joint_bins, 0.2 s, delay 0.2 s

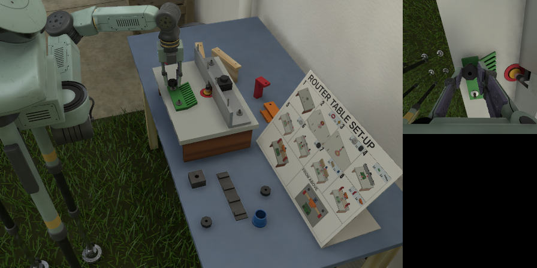R joints -92 106 72 116 67 99 -109, 577 204 177, 0 0 -100, 99 -16 0, 31. Torso joints 585. Base. Camera 344 -894 1030, 21 67 -71, 96 -29 1

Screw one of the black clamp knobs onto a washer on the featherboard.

129 128 128 128 128 128 128 46 128 128 128 128
